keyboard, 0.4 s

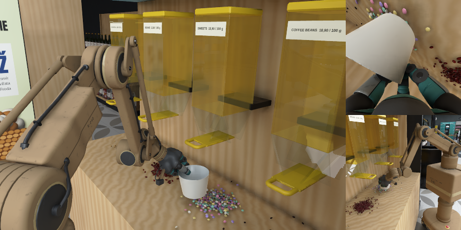R 55 531 964, 74 64 21, -40 17 90, 4, tips 0 -12 119, 11 6 120, -11 6 120. Camera 1361, 0 30 95, 100 -1 0

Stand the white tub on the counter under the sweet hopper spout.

> d64 f6 s4 x4 index 1 1 1
